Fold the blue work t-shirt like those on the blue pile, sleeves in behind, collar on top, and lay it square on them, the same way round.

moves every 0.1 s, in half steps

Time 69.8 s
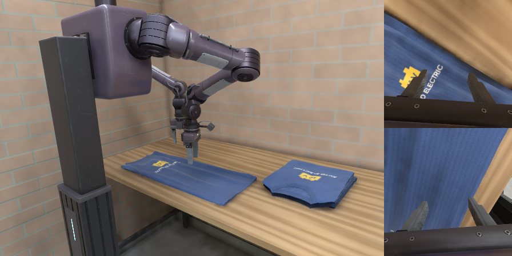C513 R497600522500600500474500404076e544501474 L485600588499600500596501474073e425487595

R465500504500466500500 L524500476500518497500e530494487
R466500505500468500500 L524500476501518498500e526498485
R466500505500468500500 L524498476500518500500
R466502505500466500500 L522500474500516500500
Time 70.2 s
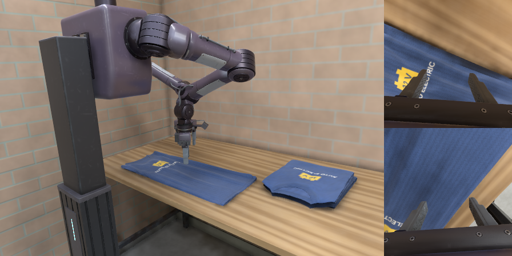C513 R489600523500600500499500400076e542501480 L490600583500600500592500460076e431487592

R466502505500466500500 L522500474500516500500
R466500505500468500500 L521500476500516500503
R464500505500468500500 L520500477500516500500
R464500505500468500503 L520500477500516500500
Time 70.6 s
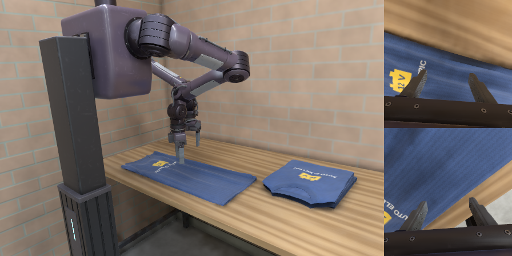C513 R482600524500600499525500403076e538502487 L495600578500600500586500449079e436487588

R465500504500466500500 L520500480500516500500
R466500505500466500500 L518500479501514498500
R466500505500468500500 L517500480501514498500
R466500505500468500500e481494531 L516500482500512500500
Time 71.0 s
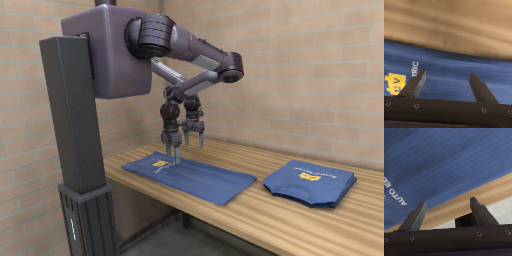C513 R474600526500600499549499413079e534502493 L500600574500600500580500440079e441487585

R466500505501468498500 L516500482498512499500
R465500507503468500500 L513500485498510499500
R465500507500466500500 L506500490500506500500
R468500504500468500500
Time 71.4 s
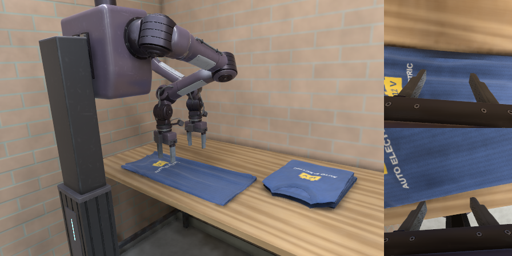C513 R467600527500600500569500428079e528502500 L503600571500600500575500434079e443487582

R480500501500482500500 L498500499
hold
hold
hold
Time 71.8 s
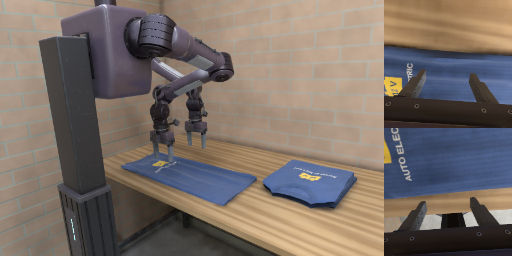C513 R465600528500600500575499434079e527502502 L503600571500600500575500434079e444487582

R498506499 L498504499
R497518500e500516500 L498516499e501514498
R498534499e500530500 L498534499e503530497
R500546497e500540500 L498546499e504542495
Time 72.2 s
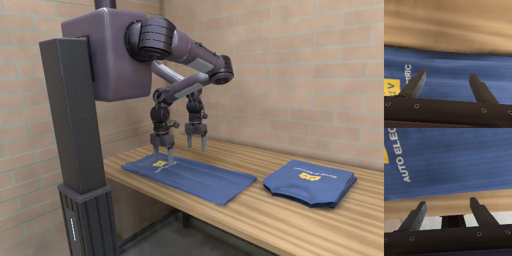C513 R465604528500600500575500433079e527505502 L503604571500600500575500434079e444491582

R498544499e501540498 L498544499e503544497
R498538499e501538498 L498538499e500538500
R500536500e503536500 L498534499e500536500
R498538499e503538500 L498538499e500540500
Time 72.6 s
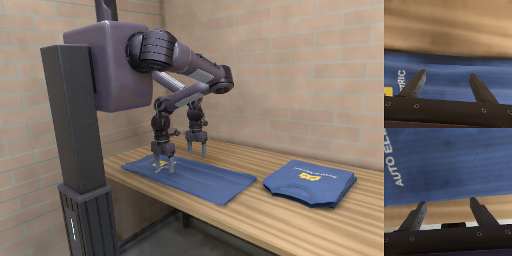C513 R465613528500600500575500433079e526514502 L503614571500600500575500434079e444500582

R498532499e503534500 L500532500e499536502
R498516499e503520500 L498516499e499520502
Re503506500 L498502499
R498500499
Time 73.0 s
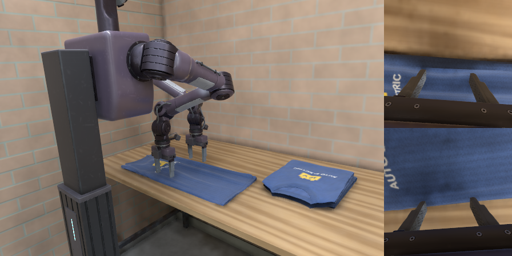C513 R465617528500600500575500433079e527519502 L503618571500600500575500434079e444504582

hold
hold
R502516501502498501500 L500516497
R503530503 L500528497
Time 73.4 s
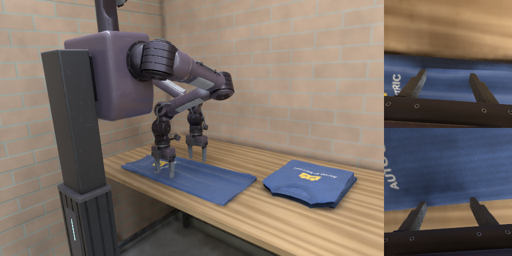C513 R465619528500600500575500434079e527519502 L503619571500600500575500434079e444505582

R504530501 L498530499
R500524500 L500524500
R497520497 L498520499
R498518499 L498516499
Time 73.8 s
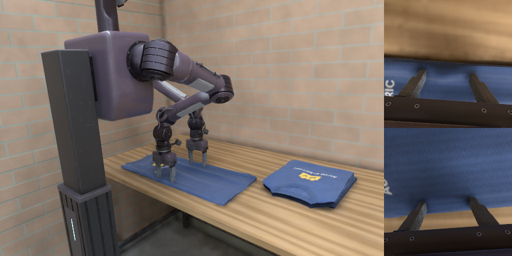C513 R465624528500600500575500434079e526522501 L503625571500600500575500434079e445509580

R500514500 L498512499
R498510499 L498510499
R498508499 L498508499
R498506499 L498508499
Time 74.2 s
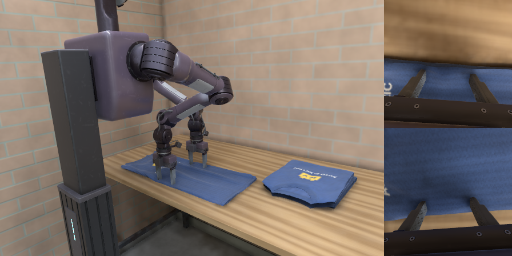C513 R465627528500600500575500434079e525523501 L503626571500600500575500434079e445510579

hold
L498506499500502500500
hold
hold
